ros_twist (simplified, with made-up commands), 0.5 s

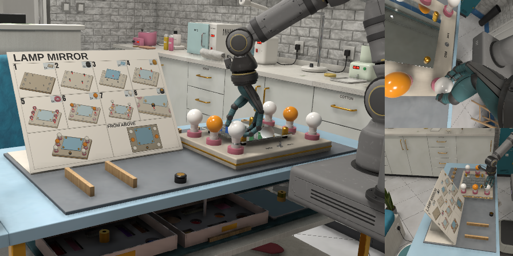R 360 186 946, 26 38 -89, -50 -74 -46, 36, tips 14 14 105, 20 63 106, 5 62 106. Base. Camera -549 951 1234, 80 -55 -24, -56 -83 4

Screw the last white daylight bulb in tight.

twist: {linear: {x: 0.005, y: 0.001, z: 0.000}, angular: {x: -0.02, y: 0.00, z: 2.02}}
gripper: {position: 0.049}
thumb: {thumb_x: -0.001, thumb_y: -0.012, thumb_z: 0.000}
index: {index_x: 0.000, index_y: 0.014, index_z: -0.001}
middle: {middle_x: 0.000, middle_y: 0.016, middle_z: -0.001}
cmd_vel: {linear: {x: 0.000, y: 0.000}, angular: {z: 0.000}}
